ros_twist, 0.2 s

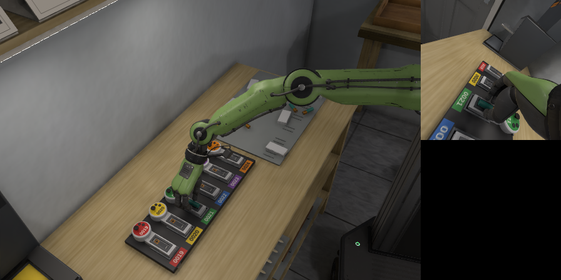R 261 -775 51, -2 -1 -100, 94 -35 -2, 19, tips 15 29 124, 24 63 125, 7 63 125, -10 41 64. Base. Camera 844 -498 918, -68 -23 -70, -28 96 -5

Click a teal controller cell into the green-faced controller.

twist: {linear: {x: -0.003, y: 0.001, z: 0.007}, angular: {x: 0.02, y: 0.00, z: 0.02}}
gripper: {position: 0.019}
thumb: {thumb_x: 0.000, thumb_y: 0.000, thumb_z: 0.000}
index: {index_x: 0.000, index_y: 0.000, index_z: 0.000}
middle: {middle_x: 0.000, middle_y: 0.000, middle_z: 0.000}
ring: {ring_x: 0.000, ring_y: 0.000, ring_z: 0.000}
cmd_vel: {linear: {x: 0.000, y: 0.000}, angular: {z: 0.00}}
